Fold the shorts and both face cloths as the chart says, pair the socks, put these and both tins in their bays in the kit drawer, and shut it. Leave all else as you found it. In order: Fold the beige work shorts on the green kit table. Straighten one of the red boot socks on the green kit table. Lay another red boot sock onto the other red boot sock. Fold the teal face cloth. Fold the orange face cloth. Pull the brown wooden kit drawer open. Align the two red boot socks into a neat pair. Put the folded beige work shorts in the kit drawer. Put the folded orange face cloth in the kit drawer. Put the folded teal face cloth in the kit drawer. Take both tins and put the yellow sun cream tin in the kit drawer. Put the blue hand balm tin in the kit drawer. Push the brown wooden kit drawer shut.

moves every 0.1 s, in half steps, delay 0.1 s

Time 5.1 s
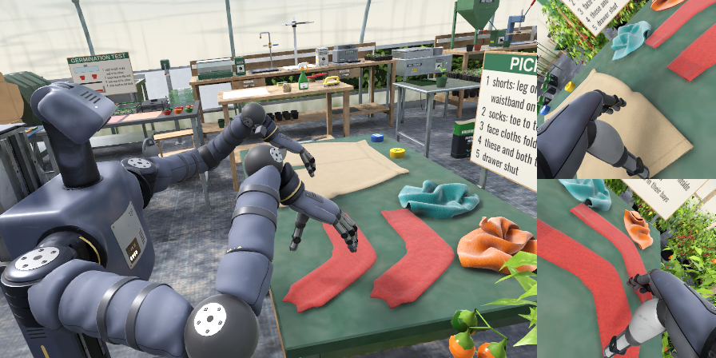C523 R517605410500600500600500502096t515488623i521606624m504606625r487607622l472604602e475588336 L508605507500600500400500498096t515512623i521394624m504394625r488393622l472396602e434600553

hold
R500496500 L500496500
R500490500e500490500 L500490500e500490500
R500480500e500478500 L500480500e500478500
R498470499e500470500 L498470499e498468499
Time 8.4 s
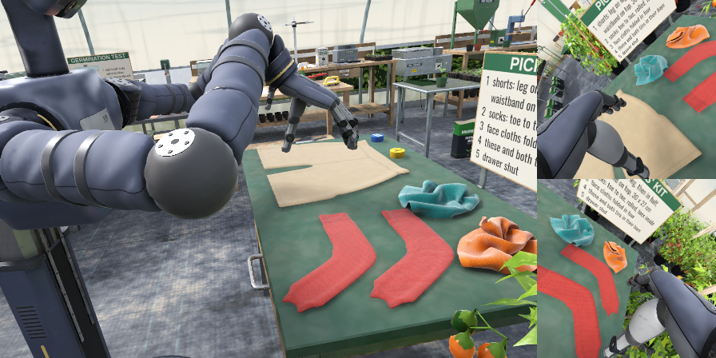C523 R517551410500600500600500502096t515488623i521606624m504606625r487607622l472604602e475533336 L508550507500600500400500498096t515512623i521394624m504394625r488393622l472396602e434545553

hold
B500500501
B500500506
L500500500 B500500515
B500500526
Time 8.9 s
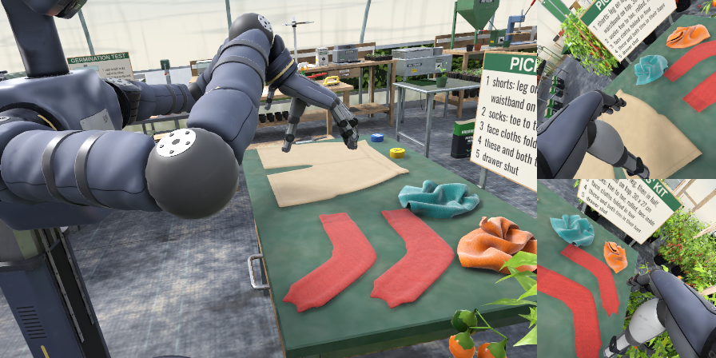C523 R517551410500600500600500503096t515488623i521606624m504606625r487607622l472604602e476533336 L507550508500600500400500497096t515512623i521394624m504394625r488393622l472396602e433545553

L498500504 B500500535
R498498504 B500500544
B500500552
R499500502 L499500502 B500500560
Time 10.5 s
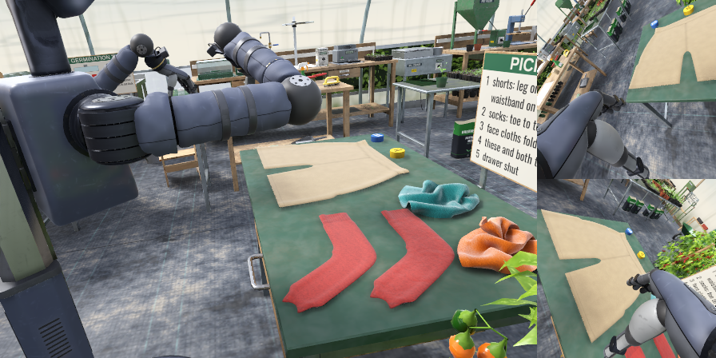C523 R487550509500600500570500571096t515488623i521606624m504606625r487607622l472604602e509533427 L413550573500600500430500429096t515512623i521394624m504394625r488393622l472396602e328545553

B500500547
B500500538
R502500496 L503498499 B500500528
B500500518
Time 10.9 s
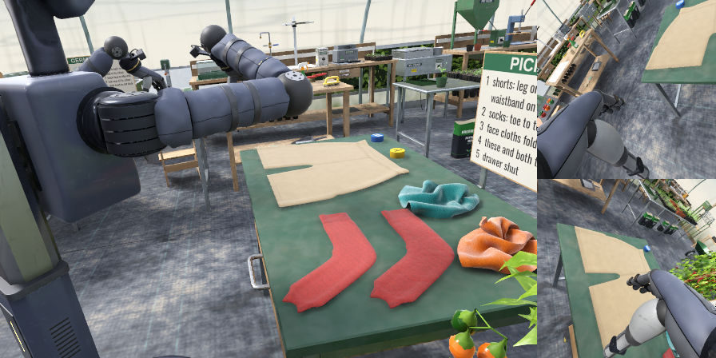C523 R473551524500600500559500581096t515488623i521606624m504606625r487607622l472604602e507533447 L390550576500600500441500419096t515512623i521394624m504394625r487393622l472396602e309545544

R504500497 L505500498 B500500509
hold
hold
hold
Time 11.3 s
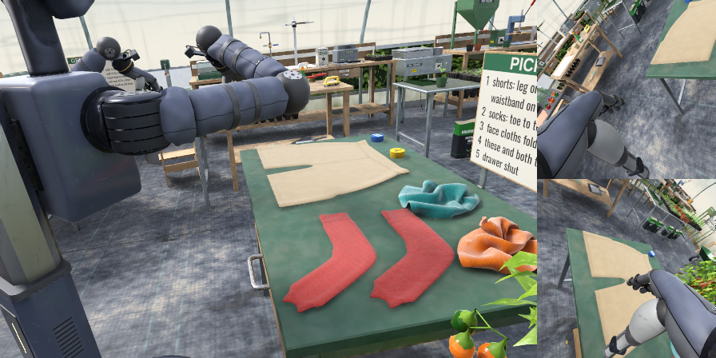C523 R470551527500600500556500583096t515488623i521606624m504606625r487607622l472604602e507533451 L385550576500600500444500417096t515512623i521394624m504394625r488393622l472396602e305545542

hold
B501500500
B506500502
B515500504
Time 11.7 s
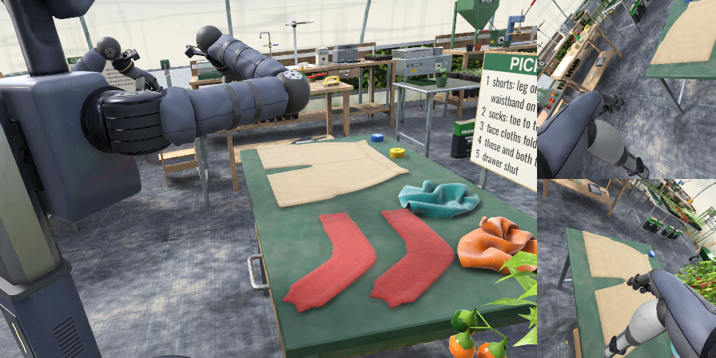C523 R470550527500600500556500583096t515488623i521606624m504606625r487607622l472604602e507533451 L385550576500600500444500417096t515512623i521394624m504394625r488393622l472396602e305545542

B524500506
B533500509
B541500511
B549501513
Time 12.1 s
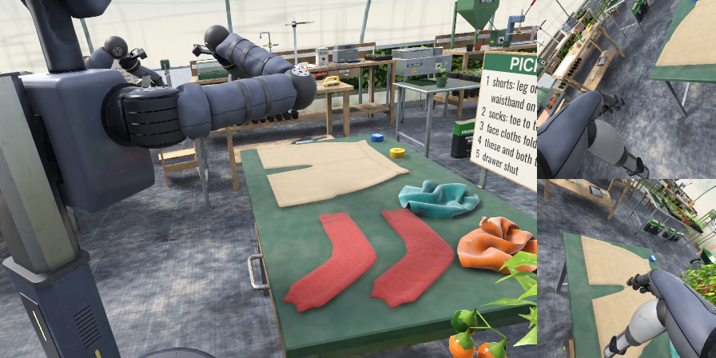C523 R474550539500600500554500584096t515488623i521606624m504606625r487607622l472604602e512533461 L389550586500600500446500416096t515512623i521394624m504394625r487393622l472396602e309545549

B555501514
B560501514
B563501515
B566501517
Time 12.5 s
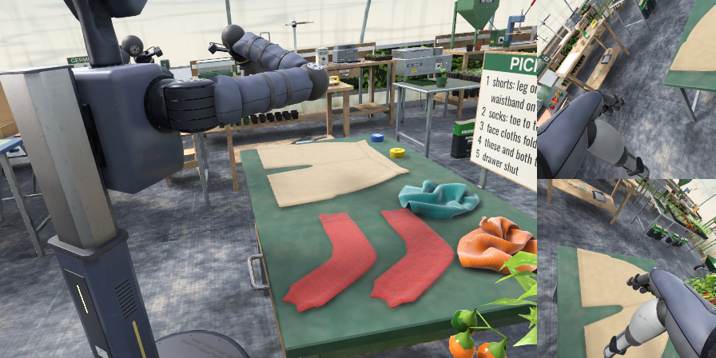C523 R483550564500600500550500586096t515488623i521606624m504606625r487607622l472604602e523533486 L395550608500600500450500414096t515512623i521394624m504394625r488393622l472396602e316545566

B568501516
B569501516
B568501517
B565501516
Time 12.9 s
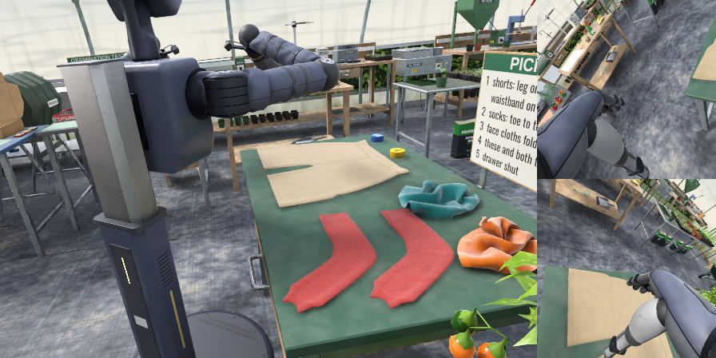C523 R492551595500600500546500589096t515488623i521606624m504606625r487607622l472604602e535533519 L402550634500600500454500411096t515512623i521394624m504394625r488393622l472396602e325545587

B561501515
B556501514
B550501513
B544501510
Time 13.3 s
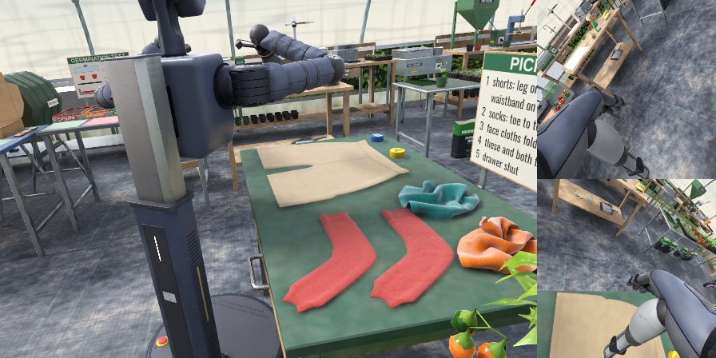C523 R498551622500600500541500591096t515488623i521606624m504606625r487607622l472604602e545533549 L406550657500600500458500409096t515512623i521394624m504394625r488393622l472396602e332545608

B536500508
B527500506
B518500505
B510500503
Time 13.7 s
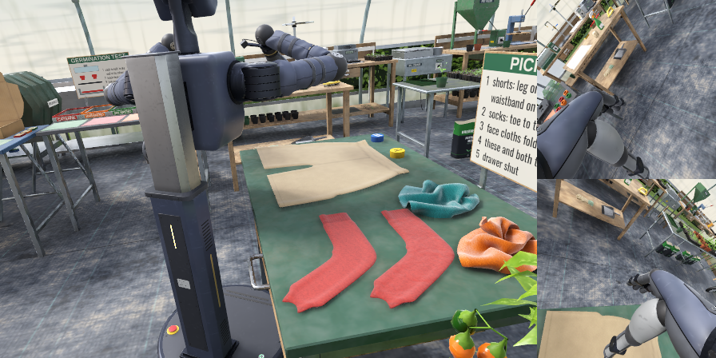C523 R501551637500600500539500592096t515488623i521606624m504606625r487607622l472604602e551533567 L409550670500600500461500408096t515512623i521394624m504394625r487393622l472396602e336545620

hold
hold
hold
hold
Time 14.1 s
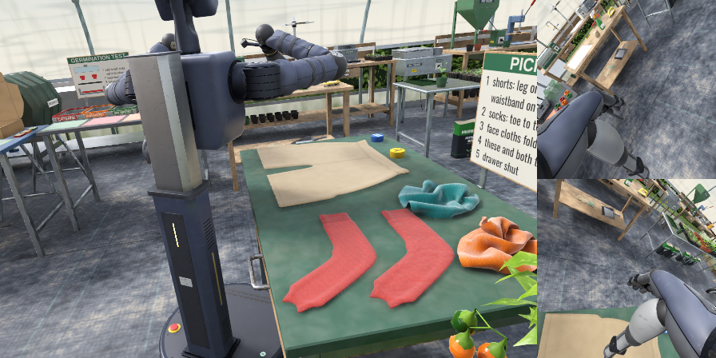C523 R501550638500600500539500592096t515488623i521606624m504606625r487607622l472604602e552533570 L408550671500600500461500408096t515512623i521394624m504394625r487393622l472396602e337545622

hold
hold
R498500499499500502500
R495502497498498504500
